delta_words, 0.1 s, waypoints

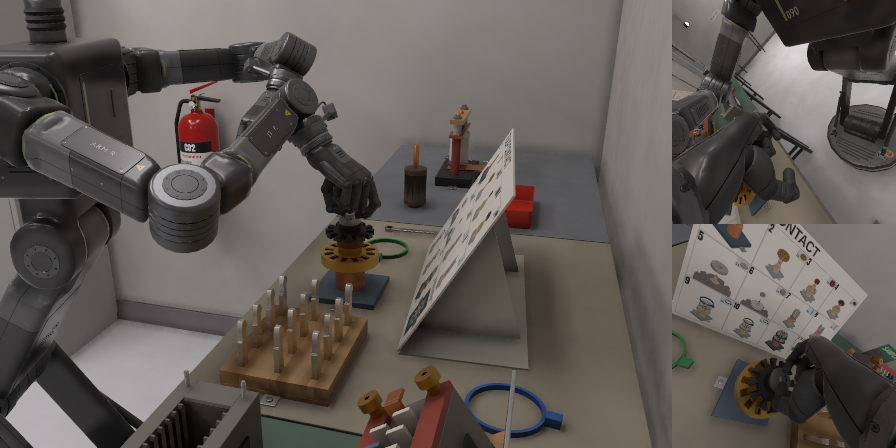R 20 389 1043, 0 100 0, 88 0 -48, 7, tips 18 31 106, 19 61 108, 7 45 64, -10 41 58, -22 41 52. L -155 328 1224, 0 100 0, 55 0 83, 29, tips 16 -16 107, 16 -78 108, 6 -43 74, -10 -40 66, -21 -39 59. Base. Camera 1430, 0 36 93, 100 1 0

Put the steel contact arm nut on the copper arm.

R right 0 ccw 5 close 1t500500500i500500500r500500500l501500500 L right 0 tipaway 0 open 1t500500500i500500500m500500499r500500500l500500500 B500500500
